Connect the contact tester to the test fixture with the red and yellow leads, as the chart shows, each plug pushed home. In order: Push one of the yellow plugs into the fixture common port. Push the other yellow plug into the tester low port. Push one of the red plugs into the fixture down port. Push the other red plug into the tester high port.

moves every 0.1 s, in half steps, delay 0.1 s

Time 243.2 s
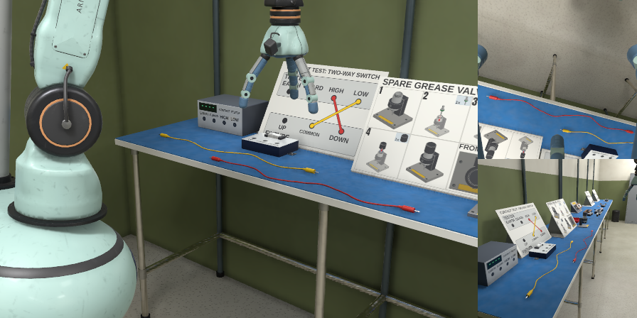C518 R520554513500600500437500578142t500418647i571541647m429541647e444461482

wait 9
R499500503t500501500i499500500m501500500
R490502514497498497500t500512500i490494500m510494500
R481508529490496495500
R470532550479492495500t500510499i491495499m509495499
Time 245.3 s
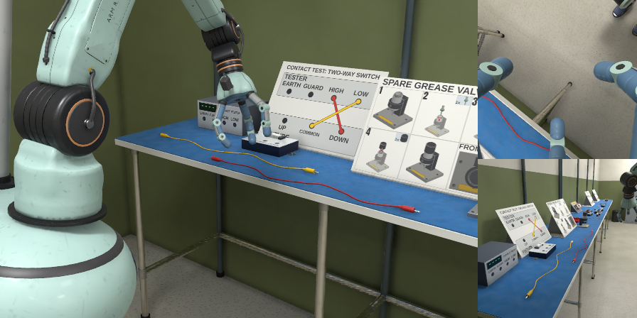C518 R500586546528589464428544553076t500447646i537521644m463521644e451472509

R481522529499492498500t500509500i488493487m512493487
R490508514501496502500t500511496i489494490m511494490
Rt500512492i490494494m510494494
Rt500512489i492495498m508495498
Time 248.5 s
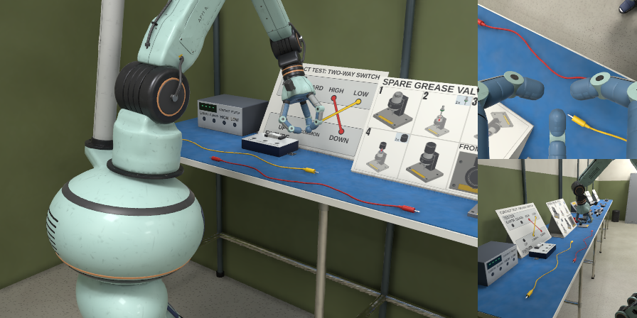C518 R543594598523588459437545563029t500477633i520511633m480511633e492479570

R486546593498484488500
R487550590499486485500
R488552586500486483500
R492556569500488483500
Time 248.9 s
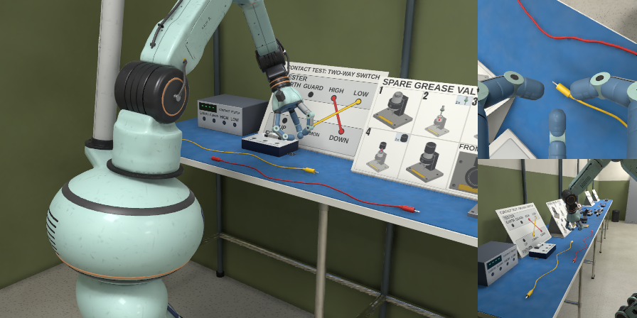C518 R541604618536585461435553555029t500477633i520511633m480511633e491491586

R498558550503492486500
R502550527503494490500
R505534507
R504518499
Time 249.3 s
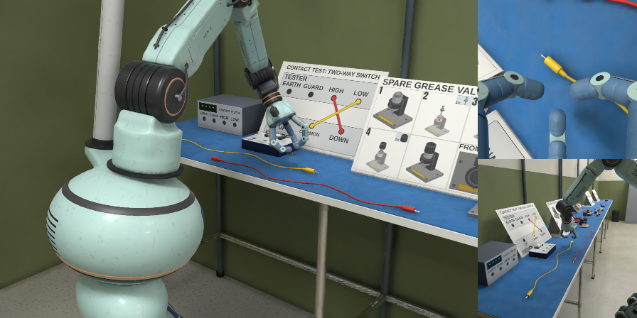C518 R541615625544582463437557552029t500477633i520511633m480511633e491499593

R502506499
hold
hold
R506512493
R514524486
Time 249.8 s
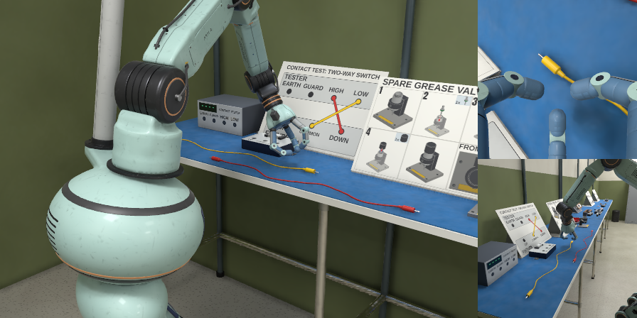C518 R541616624544582463437557552029t500477633i520511633m480511633e492500594

R517530483
R517530483
R516528485
R513522489
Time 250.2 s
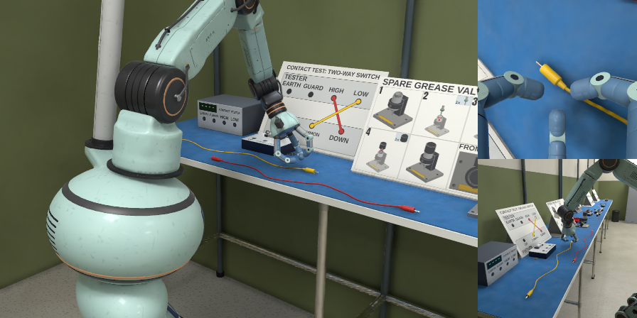C518 R545623621544582463437557552029t500477633i520511633m480511633e495504594

R509516490502500499500
R506510493
R503504497
hold
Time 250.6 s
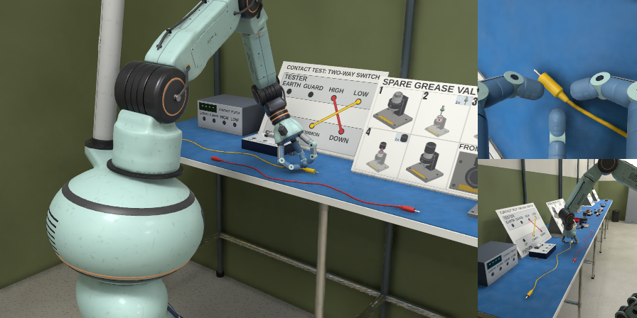C518 R547625619544582464437557553029t500477633i520511633m480511633e496505594

hold
R500500500
R500504500
R500508500
R500510500
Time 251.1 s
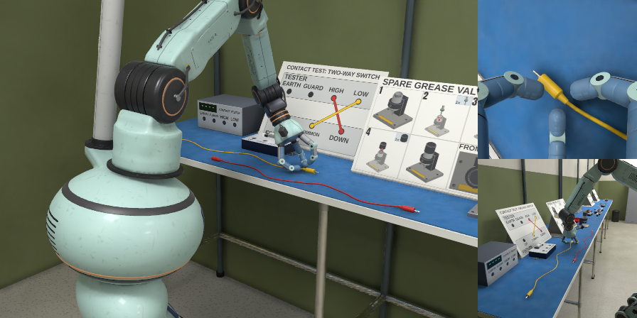C518 R547626619544582464437557553029t500477633i520511633m480511633e497505594

R500510500
R500510500
R500500500
hold
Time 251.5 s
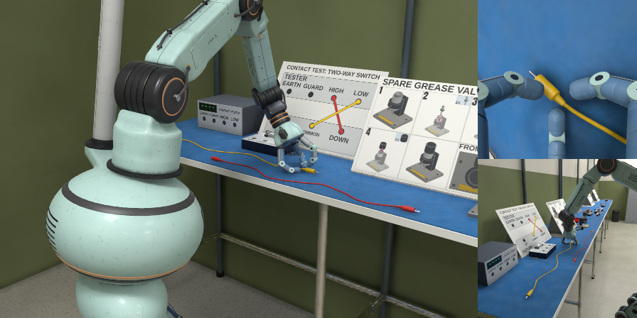C518 R547627619544582464437557553029t500477633i519511632m480511632e497506595

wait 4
Rt500501500i499500500m501499500
R500502500t500505500i496498500m504497500
hold
R500504500t500504500i496498500m505498500
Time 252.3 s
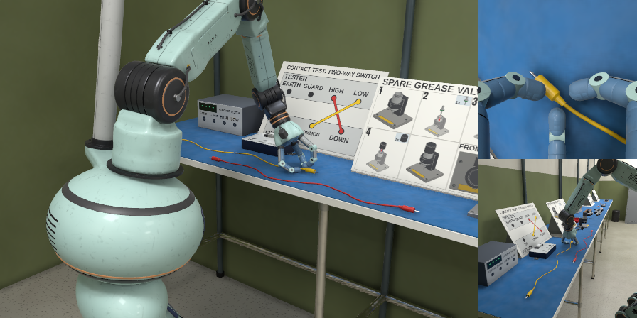C518 R547627619544582464437557553023t500481633i517510633m483509633e497506595

R500506500t500504500i496498500m505498500
Ri496498500m505498500
R500506500t500504500i495499500m505498500
Rt500504500i495499500m505498500
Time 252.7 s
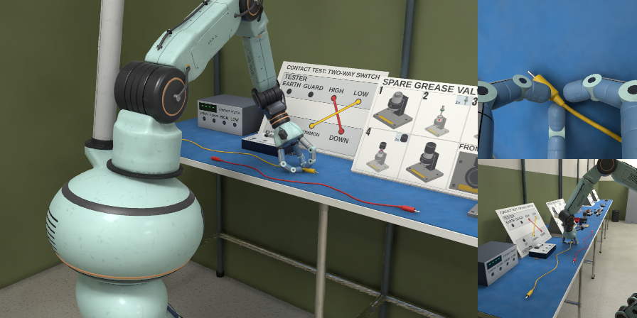C518 R546628619544582464437557553013t500485633i513506632m488506633e497506595

Rt500502500i495499500m505498500
R502504499t500499500i495498500m500501500
Ri496498500
Ri496498500
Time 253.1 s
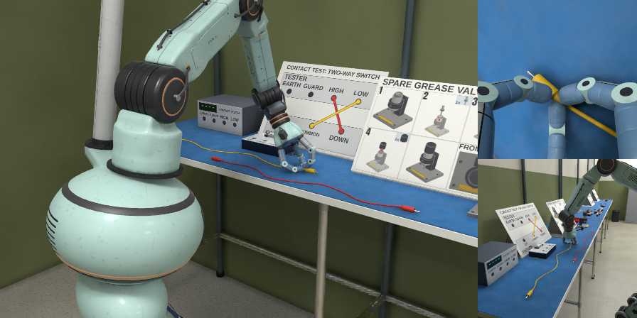C518 R547628619544582464437557553008t500485632i508504633m490505632e497506595

Ri496498500
Rt500501499i499499499m502500499
Rt500504498i496498496m505498497
R502500499t500505498i495498496m506497497
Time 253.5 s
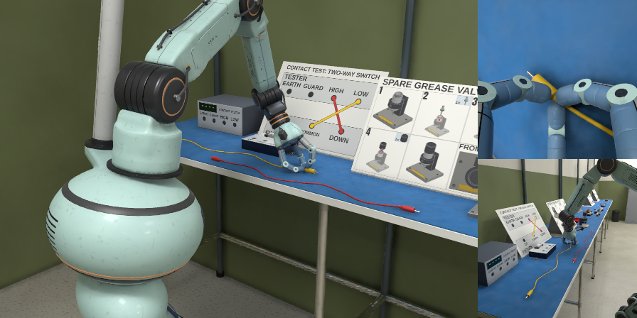C518 R547628619544582464437557553006t500486632i507504633m490505632e497506595

R502496499i494497495m506497496
R499492498m507497496
R500484500t500504498i492496494m508496495
R499474503t500504498i491496493m509496494
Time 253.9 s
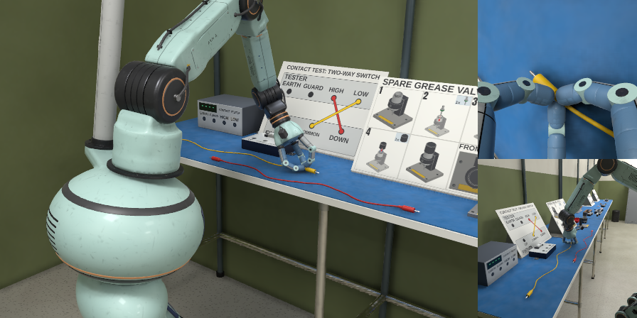C518 R547626619544582464437557553004t500489631i507503633m491504632e497505594

R495450510505504507500t500504498
R489426521508510516500i490497494
R478420543515512529500m509497495
R468426563519510538500
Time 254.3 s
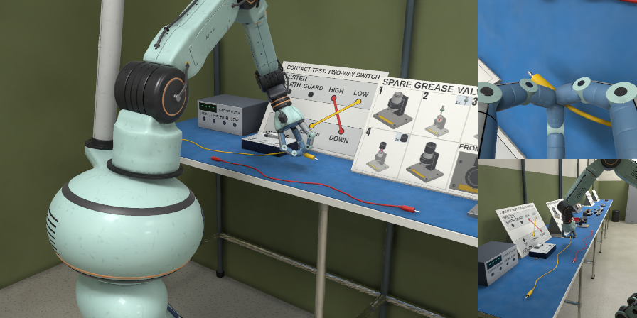C518 R542610626529591469433542561002t500490630i507501633m491503632e495497589

R464438575523506545500t500503499
R463452576526502546500
R463460576528498547500m510497494
R464470574530496546500i489497493
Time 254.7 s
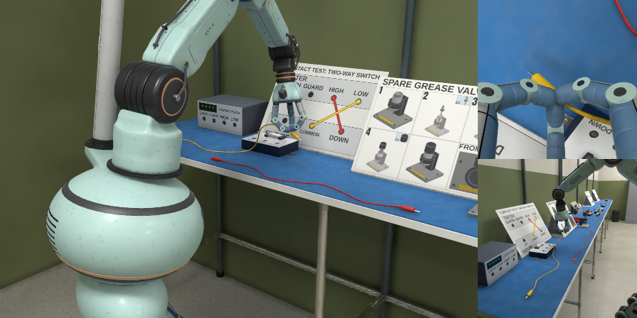C518 R534601641501599484426511566002t500491631i507501633m491503632e496495587

R464476574533492547500t500503498
R465480571534490545500
R466484568539490545500
R467490566540490545500t500504498
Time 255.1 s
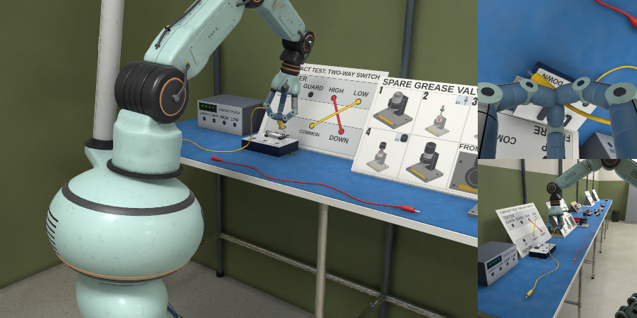C518 R526596657469595508425470559001t500491631i507501633m491503633e500500587

R469500561542492542500
R471508558541492540500
R476522550538494537500i489496492m510496493
R481534539534498534500
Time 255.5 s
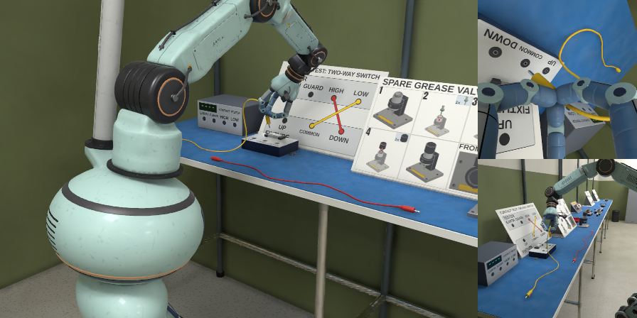C518 R518598671441574532437433538001t500491631i507502633m491503633e507510590

R490538523525500527500
R495534508515502518500
R499522503508502510500
hold
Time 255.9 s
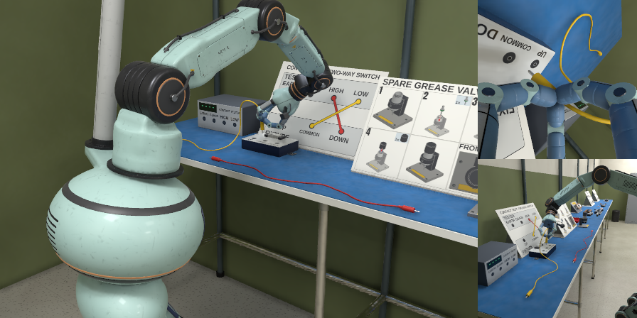C518 R517603674433563539445423532001t500491631i507502633m491503633e511519591

hold
hold
hold
hold
R503506497496502500500
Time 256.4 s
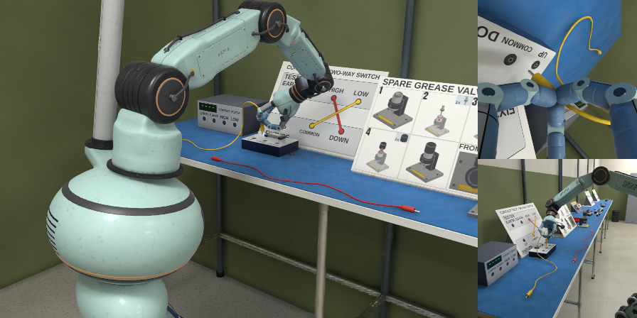C518 R517603673433563539445422531001t500491631i507502633m491503633e511519591

R507510495494506500500
R511512494492508501500
R512512493490508502500
R511512494492506501500
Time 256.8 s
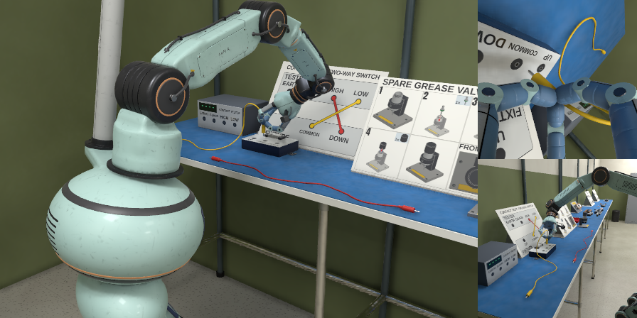C518 R519605672434565539447424538001t500491631i507502633m491503633e512520591

R507510495494506500500
R503510501496504501500
R498508507
R497508510
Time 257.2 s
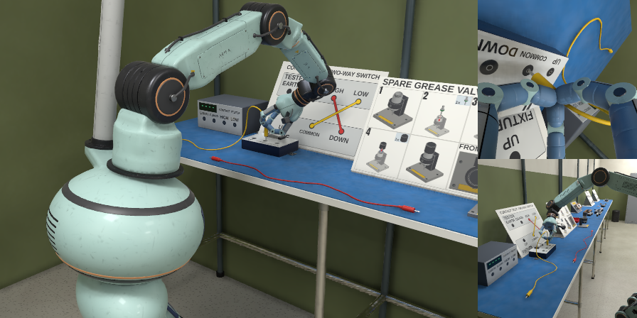C518 R520608672435566538449425543001t500491631i507502633m491503633e512522591

R497506508
R497508503
R500510500
R501510497
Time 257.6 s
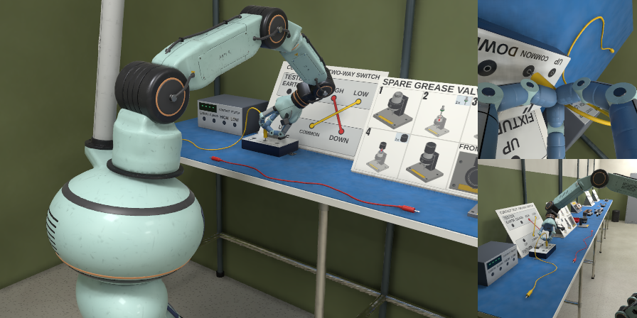C518 R520609673435566538449425543001t500491631i507502633m491503633e512523592

R501510497
hold
hold
hold
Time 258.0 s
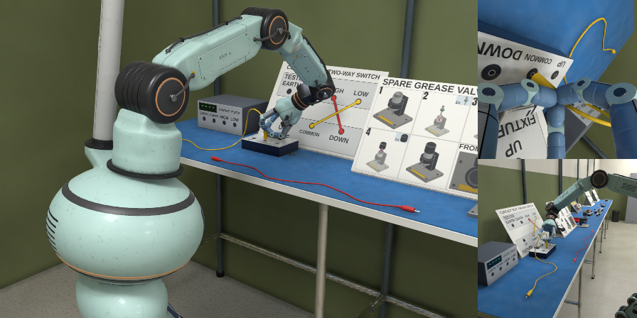C518 R520610673435566538449425543001t500491631i507502633m491503633e512524592

R500506500496500495500
R500512500491500486500
R498514501488500479500
R497514499487500477500
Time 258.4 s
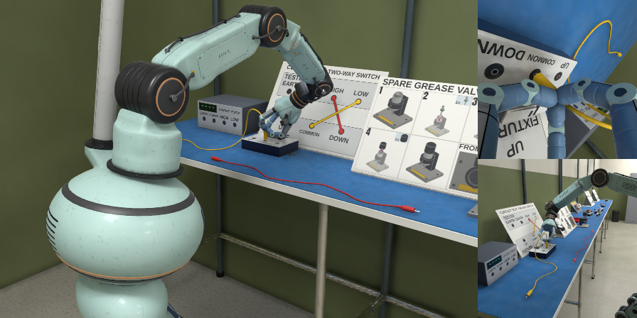C518 R520611673441573535443432546001t500492631i507503633m491504633e510521593

R500516500489500483500
R500518500
R501500502501500502500
hold
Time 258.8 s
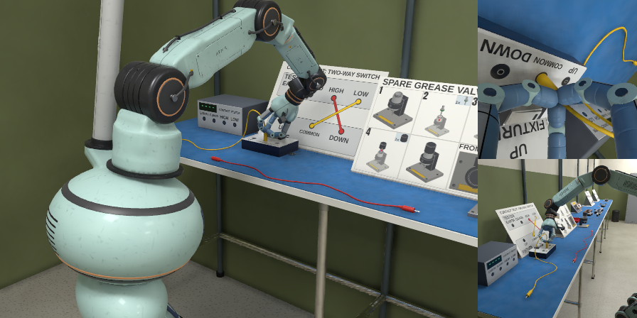C518 R520612673446577532439437549001t500492631i508502633m491503633e509519593

hold
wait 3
R500496500
hold
R502496499
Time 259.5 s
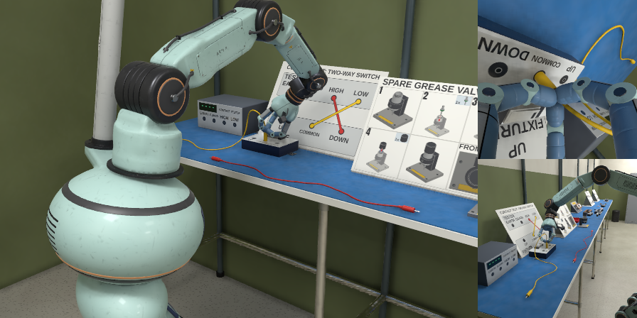C518 R520611673445577533440437549001t500491631i507501633m491502633e509518593

R502496499
Rm510497493
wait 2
Rt500502498i490497493m508498494
Rt500496500i499502497m501503497
Rt500489502i509508499m492508500
Rt500487503i513510499m489509500
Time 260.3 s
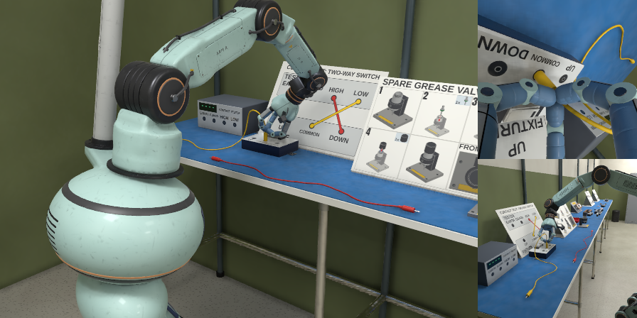C518 R520611673445577533440437548011t500484632i511505632m488506632e509518593

Rt500490501i513510500m489508501
Ri507505501m494504501
hold
hold
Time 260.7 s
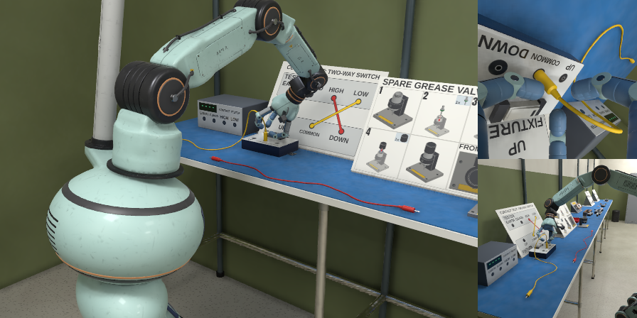C518 R520611673445577533440437548031t500477632i520512633m480512633e509518593

hold
R502500499i499499500
R503498497
R503498497
R507494495
R512490493
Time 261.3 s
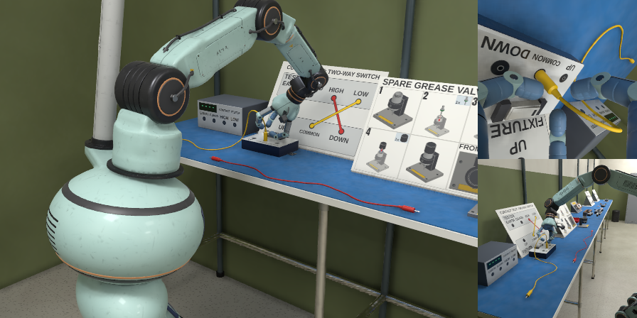C518 R521610672445577533440437549030t500477632i520511633m480512633e509518593

R519480488
R525474486
R527456486
R521430488
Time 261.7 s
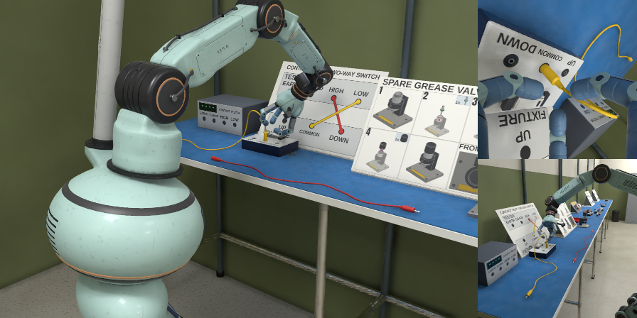C518 R525606670445577533440437548030t500477632i520511633m480512633e510515590

R515420490
R511436494
R507462497
R504486499
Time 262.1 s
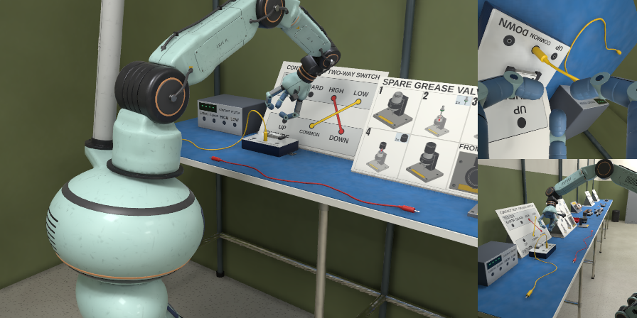C518 R529590668446577533440437549030t500477632i519511633m480512633e509509587

hold
hold
R483490506497504503500
R464480513491508505500
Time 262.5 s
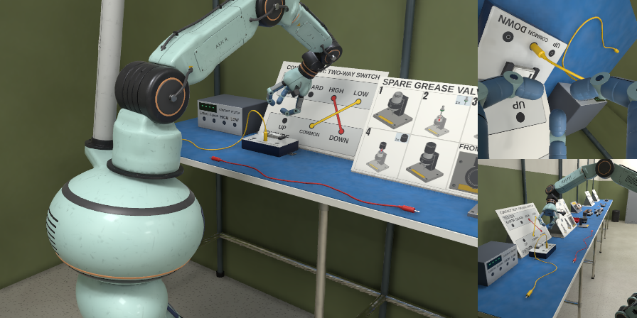C518 R528590668445577533440437549030t500477632i519511633m480512633e509509587

R435490525481516507500
R408508535474524510500
R397520539473528508500
R396524541473528508500
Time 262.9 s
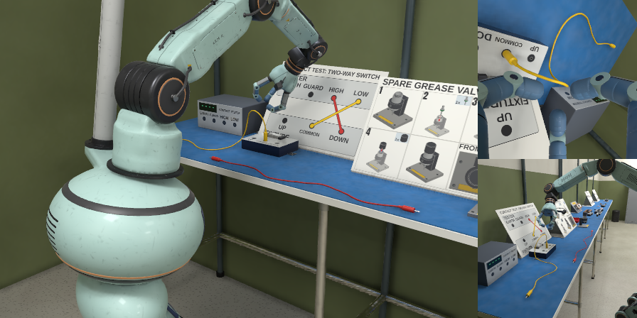C518 R512590674445578529452442566030t500477632i520511633m480512633e501504591

R398526541475528507500
R400528540477530507500
R399526543478530504500
R397524543480530503500
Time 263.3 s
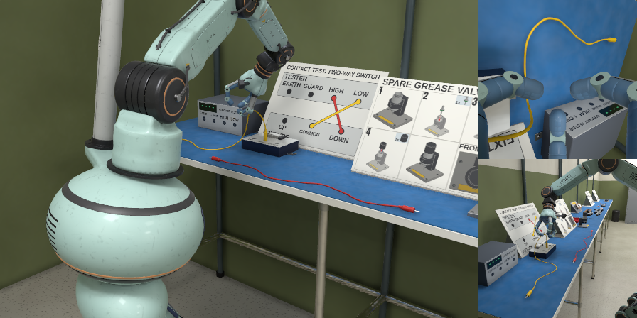C518 R487596684447581526474456586030t500477632i520511633m480512633e490504598

R395524546484532504500
R398524547486532503500
R395524550486532503500
R396522554489532504500
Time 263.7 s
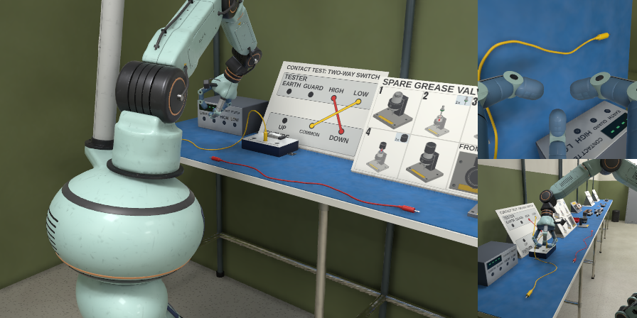C518 R467601693451583527494465594030t500477632i520511633m480512633e479506604

R397524556493532505500
R402526556498530505500
R412534550500524504500
R426538543500518504500
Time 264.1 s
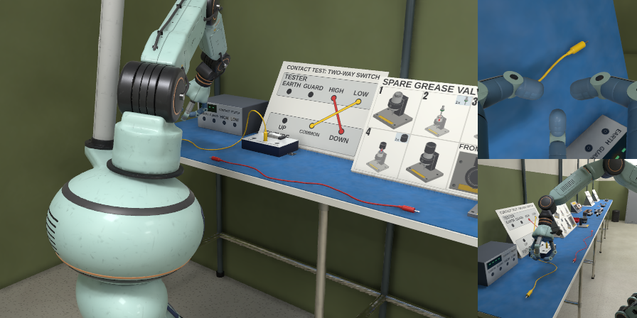C518 R445606706455583533516471594030t500477632i520511633m480512633e467512610

R453538528501512504500
R476532516
R492518507
R499506503
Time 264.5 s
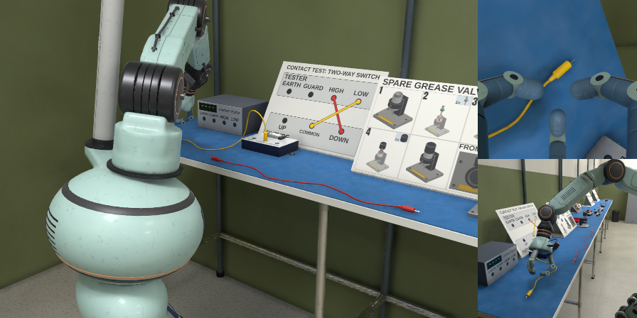C518 R436614711456582536523471593030t500477632i520511633m480512633e463518614

hold
hold
R496512506
R489526515500502500500
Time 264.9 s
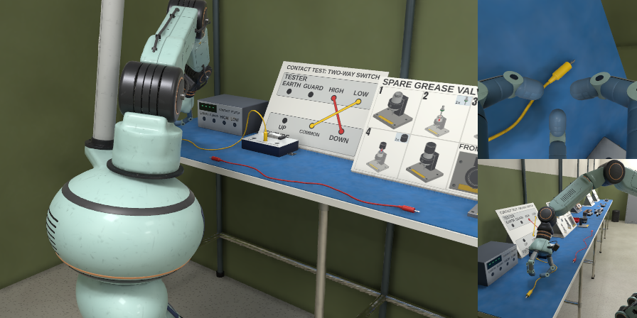C518 R436614711456582537524471593030t500477632i520511633m480512633e463519614

R486534518
R486532518
R487528516
R490524512
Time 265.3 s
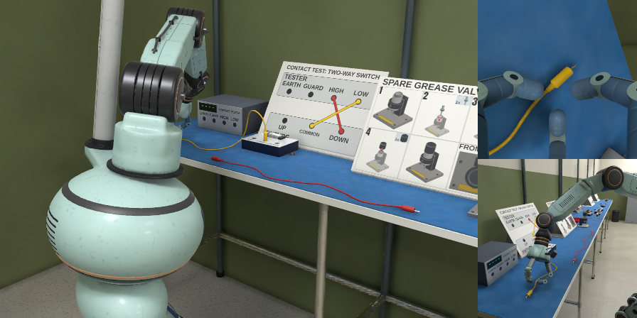C518 R433621715456582537524471593030t500477632i520511633m480512633e460528617

R493518509
R496512506
hold
hold
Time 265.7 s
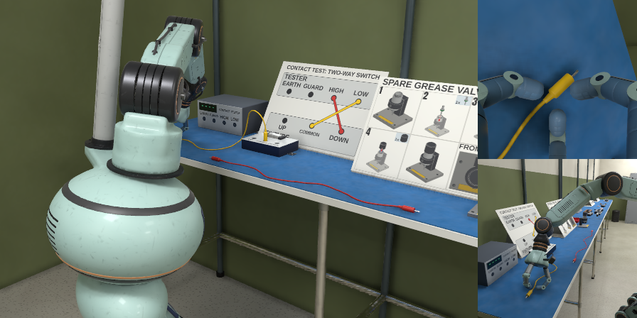C518 R432625717456582537524471593030t500477632i520511633m480512633e460531618

R500500500
hold
R500502500
R500504500
R500508500
R500510500
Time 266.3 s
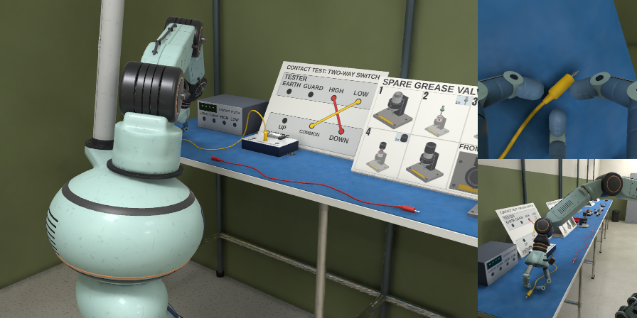C518 R432625717456582537524471593030t500477632i520511633m480512633e460531618

R500510500
R500508500
R500508500
R500500500
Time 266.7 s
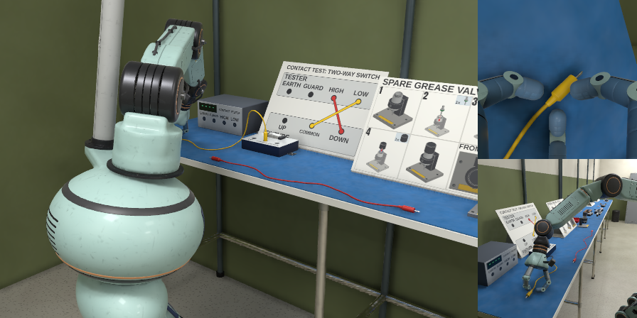C518 R431627717456582537524471593030t500477632i520511633m480512633e460533618

hold
hold
hold
hold
hold
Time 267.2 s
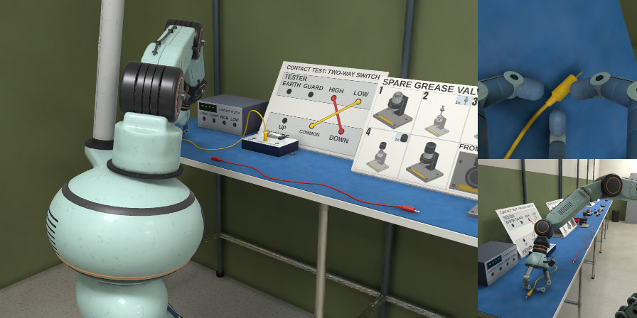C518 R432627717456582537524471593030t500477632i520511633m480512633e460532618

R500502500t500505500i495498500m504497500
hold
R500504500i495497500m505497500
R500504500t500503501i496497500m505497500
R500506500t500503501i496497500m505497500
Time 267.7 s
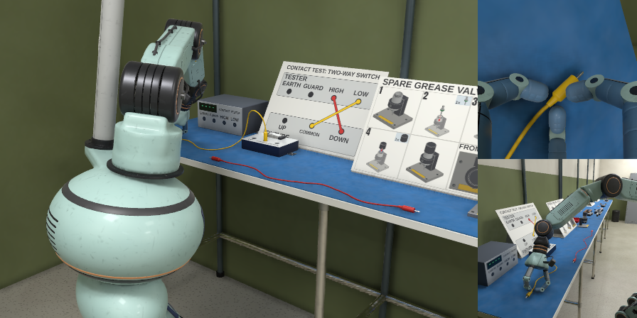C518 R431627717456582537524471593018t500482632i514508633m485509633e460533618

R501506502t500504500i495497500m505497500
Rt500505500i495497500m505497500
Rt500505500i499500500m505497500
Rt500505500m501500499
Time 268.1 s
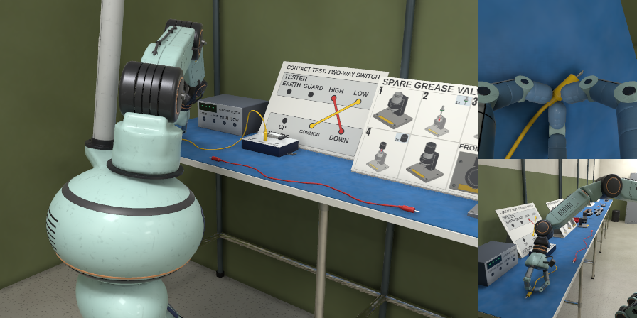C518 R432627717456582537524471593009t500487633i512505633m490506634e460533618

R498504501t500505500
Rt500500499i498500499m502499498
Rt500502498i495497497m506496497
Rt500502497i494496496m507495496
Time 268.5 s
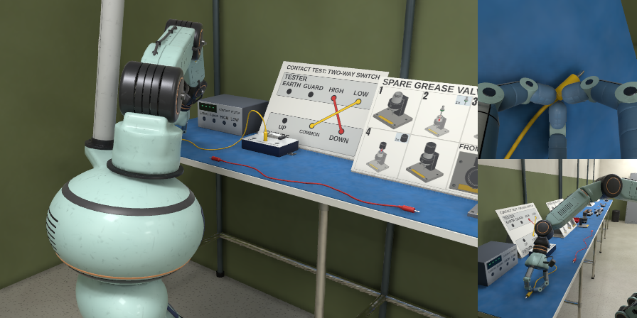C518 R432627717456582537524471593007t500489633i512506633m490506633e460533618

Rt500503498m506496497
Ri497498499
R497498499i499499500
R497492499t500504497i500500501m506496496
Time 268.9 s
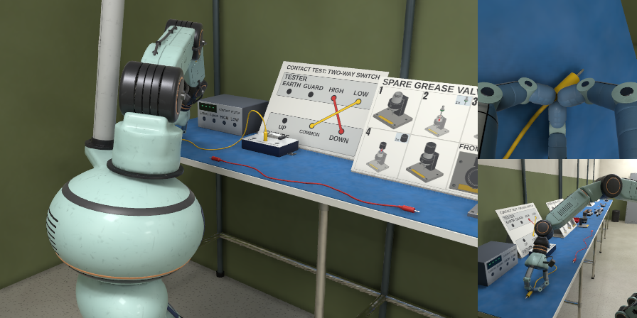C518 R432627717456582537524471593004t500489633i509504631m491505633e460533618

R500484500i499500501
R503474501499502498500t500505497i498499500m506495495
R509454507494512496500i495498497m506496495
R519438516491524493500
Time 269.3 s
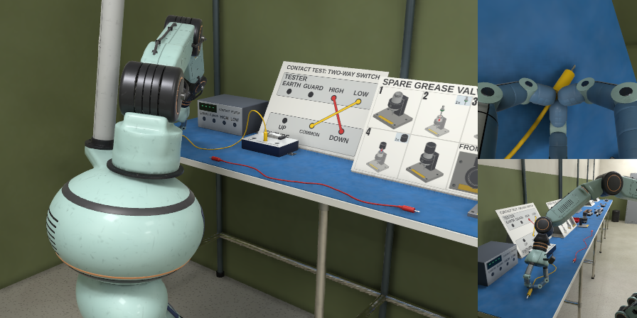C518 R432621718458583537527472592003t500490632i508504631m493506633e459528617

R533444524489538487500m506495495
R547460527486548486500
R554478524488554485500t500505497i497499498m507494494
R556490517490556485500i496498498
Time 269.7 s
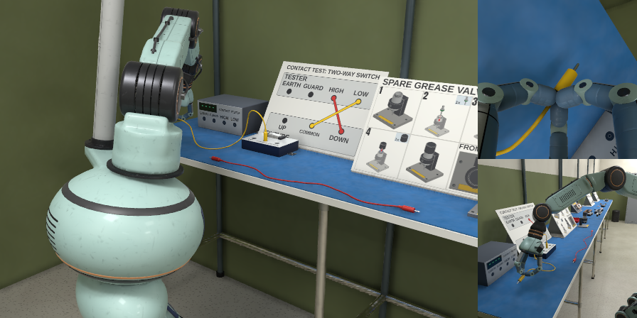C518 R443612723479589540554477581001t500490632i507503630m493506633e457525616

R554498507494556483500t500506496i495498497m508493493
R555504498496556482500
R554506490497556482500
R556508483500558483500
